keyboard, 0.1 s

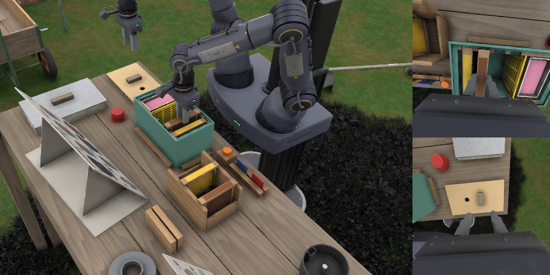R -243 866 1345, 0 100 0, -61 0 79, 45. L -35 907 1000, 0 100 0, -61 0 79, 21. Base. Camera 1049, 3 71 71, 100 -4 0

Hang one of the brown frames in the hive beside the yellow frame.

L> d1 f1 x6
